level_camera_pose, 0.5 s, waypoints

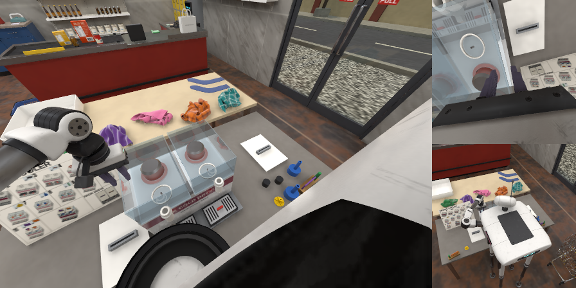R -305 416 223, 1 100 -1, -86 0 -50, 30. Base. Camera 743, 0 74 67, 100 0 0
R424604306501600499414500450030 B500500500

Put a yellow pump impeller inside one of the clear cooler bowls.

R435585307501600499407500463030 B499500500
